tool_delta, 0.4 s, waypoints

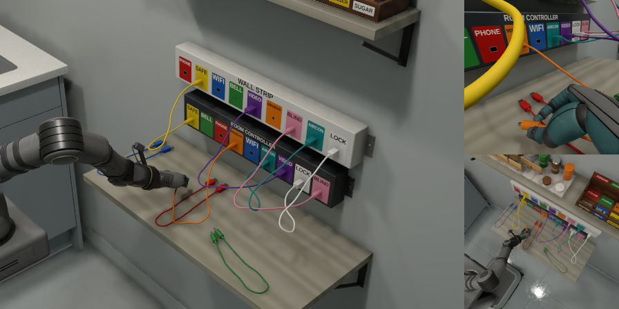R -107 1094 1514, 20 64 74, 96 0 -27, 2, tips 13 28 104, 14 49 106, 5 37 54. Base. Camera 1139, 2 55 83, 100 -3 0

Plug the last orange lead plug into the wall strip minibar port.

R527520412476511518498t501512496i502490496m500500499 B500500500
